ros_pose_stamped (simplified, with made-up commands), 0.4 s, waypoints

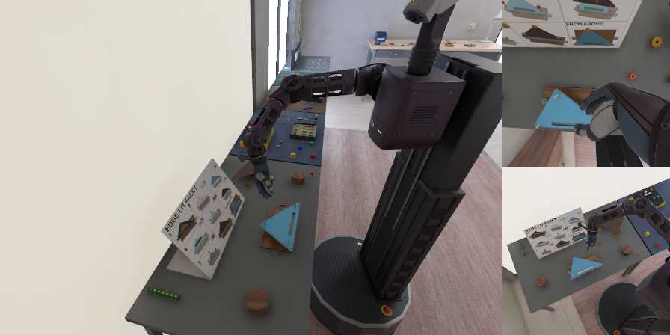R 474 58 882, -50 77 -40, 23 -33 -92, 25, tips 12 21 104, 20 58 105, 5 58 105, -8 34 55, -18 33 50. Base. Camera 513 747 1501, 3 -81 -59, -100 -1 -3
pose: {position: {x: 0.4742, y: 0.0580, z: 0.8824}, orientation: {x: -0.800, y: -0.241, z: 0.153, w: 0.527}}
gripper: {position: 0.0247}
thumb: {thumb_x: 0.0123, thumb_y: 0.0206, thumb_z: 0.1043}
index: {index_x: 0.0200, index_y: 0.0578, index_z: 0.1050}
middle: {middle_x: 0.0049, middle_y: 0.0579, middle_z: 0.1054}
ring: {ring_x: -0.0082, ring_y: 0.0341, ring_z: 0.0551}
little: {little_x: -0.0183, little_y: 0.0333, little_z: 0.0498}
base: {forward: 0.0000, left: 0.0000, turn_left: 0.000}

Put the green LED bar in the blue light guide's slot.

pose: {position: {x: 0.4831, y: 0.0402, z: 0.8837}, orientation: {x: -0.822, y: -0.040, z: 0.096, w: 0.560}}
gripper: {position: 0.0257}
thumb: {thumb_x: 0.0125, thumb_y: 0.0198, thumb_z: 0.1042}
index: {index_x: 0.0200, index_y: 0.0584, index_z: 0.1050}
middle: {middle_x: 0.0048, middle_y: 0.0584, middle_z: 0.1054}
ring: {ring_x: -0.0082, ring_y: 0.0341, ring_z: 0.0552}
little: {little_x: -0.0182, little_y: 0.0333, little_z: 0.0499}
